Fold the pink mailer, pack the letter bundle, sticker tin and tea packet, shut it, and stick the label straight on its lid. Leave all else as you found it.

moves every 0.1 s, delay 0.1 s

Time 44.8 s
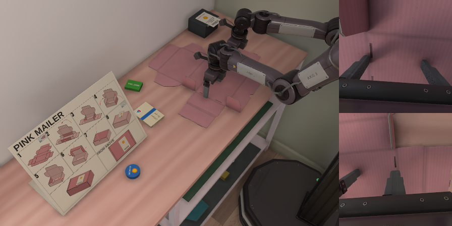C551 R573756541491599505556500583000e661696511 L548768506499600500556500583109e597691434

R547510500
R547512504
R547513505
R546514505
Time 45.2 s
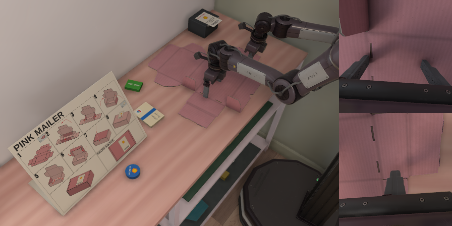C551 R594760541491599505556500583000e680699504 L548768506499600500556500583109e597691434

R536517504499500499500
R524518503
R511512502
R504505501
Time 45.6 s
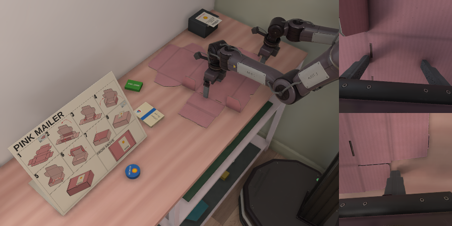C551 R609767542492600504556501583000e691699498 L548768506499600500556500583109e597691434

R500501501
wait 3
R499501501
hold
R499501502
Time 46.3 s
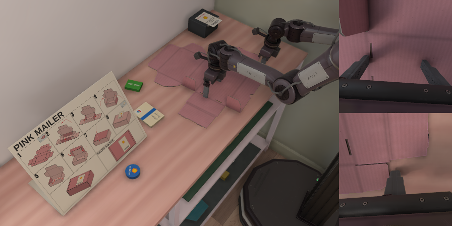C551 R609767542492600504556501583000e691698498 L548768506499600500556500583109e597691434

hold
hold
hold
R499504499
R498507498501500499500
